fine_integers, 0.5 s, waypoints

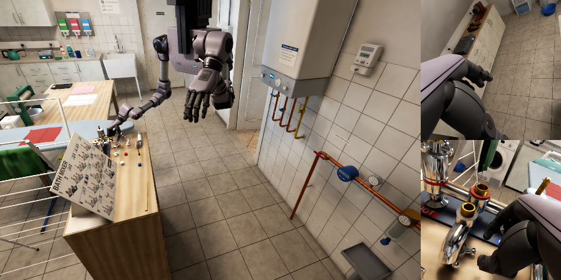R 462 -359 47, 23 18 -95, 75 -66 5, 13, tips 15 28 125, 22 66 126, 5 44 74, -11 40 66, -27 37 60. L 592 425 530, 0 0 -100, -100 0 0, 96, tips 15 12 123, 26 -105 124, 5 -106 125, -16 -106 122, -40 -102 103. Base. Camera 1106 770 831, -72 -41 -57, -51 86 3
46221,-35936,4742,-27658,-12526,-4471,1256,1524,2762,12452,2220,6649,12566,500,4387,7436,-1132,4025,6610,-2697,3732,5987,59250,42476,52976,-22215,22212,1,9600,1504,1199,12308,2592,-10543,12443,500,-10620,12530,-1612,-10633,12168,-3972,-10202,10318,0,0,0

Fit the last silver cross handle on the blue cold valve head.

46517,-35864,4491,-27633,-12285,-4703,489,1528,3138,12384,2205,6262,12454,500,4382,7291,-1133,3968,6456,-2701,3790,5867,59251,42478,52982,-22219,22208,-3,9600,1500,1194,12310,2592,-10540,12445,500,-10616,12531,-1612,-10632,12168,-3972,-10201,10319,-1,1,0
